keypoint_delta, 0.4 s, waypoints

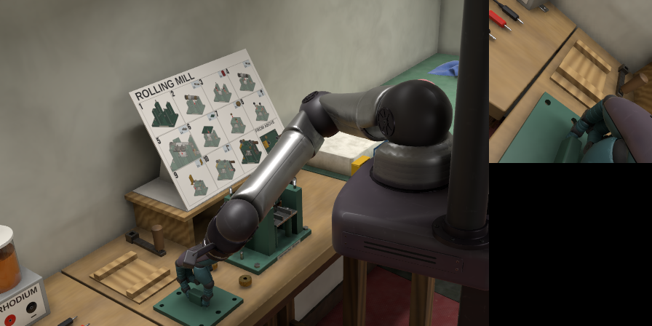R -146 774 1039, 0 100 0, -77 0 63, 17, tips 15 24 124, 15 68 125, 6 44 68, -9 40 60, -21 40 54. Camera 798, -3 42 91, 100 6 0

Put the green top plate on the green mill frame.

R500491500488499510511499491t504536486i506464484m500500496r499501497l500501497
